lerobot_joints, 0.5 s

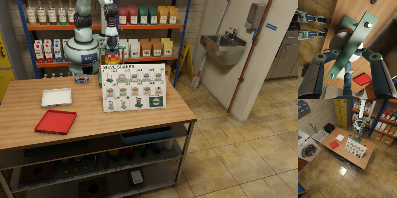R joints -4 15 102 1 59 23, 457 40 292, -2 2 -100, 95 -32 -2, 35, tips 0 -25 149, 22 14 147, -22 14 147. Torso joints 309. Base. Camera 1791 -581 879, -66 49 -57, 55 83 8
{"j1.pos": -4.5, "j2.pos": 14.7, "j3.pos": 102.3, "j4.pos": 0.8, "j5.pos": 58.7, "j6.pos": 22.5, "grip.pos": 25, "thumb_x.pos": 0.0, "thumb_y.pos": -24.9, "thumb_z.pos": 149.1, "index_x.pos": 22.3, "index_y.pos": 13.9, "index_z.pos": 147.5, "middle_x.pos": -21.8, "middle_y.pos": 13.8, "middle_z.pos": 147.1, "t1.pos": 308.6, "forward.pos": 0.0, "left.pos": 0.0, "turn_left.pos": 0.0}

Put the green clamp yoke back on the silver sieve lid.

{"j1.pos": -4.5, "j2.pos": 14.7, "j3.pos": 102.3, "j4.pos": 0.8, "j5.pos": 58.7, "j6.pos": 22.5, "grip.pos": 29, "thumb_x.pos": 0.0, "thumb_y.pos": -29.1, "thumb_z.pos": 149.2, "index_x.pos": 25.7, "index_y.pos": 15.3, "index_z.pos": 147.6, "middle_x.pos": -24.8, "middle_y.pos": 15.5, "middle_z.pos": 147.2, "t1.pos": 308.6, "forward.pos": -0.1, "left.pos": 0.0, "turn_left.pos": 0.0}
